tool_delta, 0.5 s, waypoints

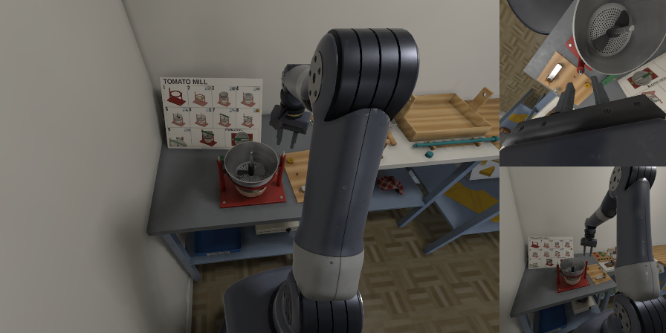R 118 540 538, -1 100 0, -93 -1 36, 34. Base. Head -12 51. Camera 777, 0 78 63, 100 0 0

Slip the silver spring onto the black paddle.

R418376570501500489500 B500500500 E501500
